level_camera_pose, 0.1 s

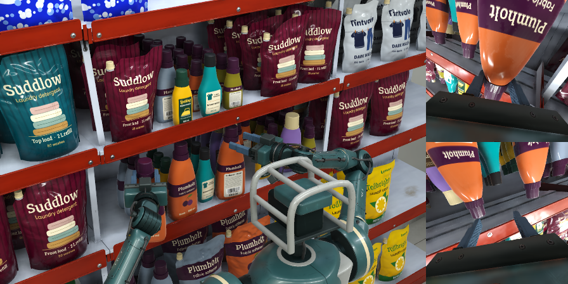R 86 825 1556, -82 -1 57, -57 0 -82, 69. L -185 836 1372, -11 -5 99, -99 0 -11, 49. Base. Camera 2121, 0 47 88, 100 0 0
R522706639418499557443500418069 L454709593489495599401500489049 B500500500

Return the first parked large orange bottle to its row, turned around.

R524707644435500576424500435069 L446708592463495593407501463040
